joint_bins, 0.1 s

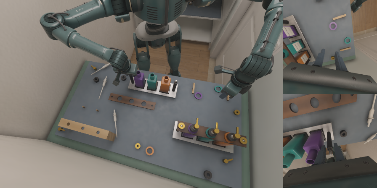R joints 112 60 -119 121 -70 79 77, 335 -232 126, -24 10 -96, -38 -93 0, 26. L joints 110 27 -116 73 112 -80 76, 560 180 180, 0 1 -100, -60 80 0, 32. Torso joints 428. Base. Camera 756 -176 783, -40 -2 -91, 16 98 -9

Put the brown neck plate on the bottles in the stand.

133 128 133 127 134 136 125 61 128 128 128 128 128 128 128 74 128 128 128 128
